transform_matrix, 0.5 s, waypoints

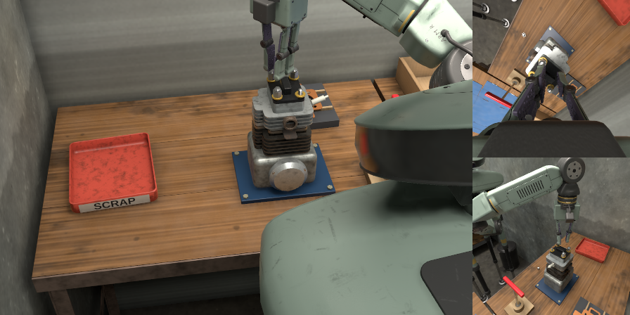R 717 -6 273, -1 0 -100, 85 53 0, 21. Base. Camera -133 288 846, 73 -19 -66, -26 -97 -2
matrix: -0.533 0.846 -0.007 0.717 0.846 0.533 0.002 -0.006 0.005 -0.005 -1.000 0.273; gripper: 0.021
base: 0.000 0.000 0.000

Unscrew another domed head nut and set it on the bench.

matrix: -0.383 0.924 0.003 0.747 0.924 0.383 0.001 -0.006 0.000 0.003 -1.000 0.248
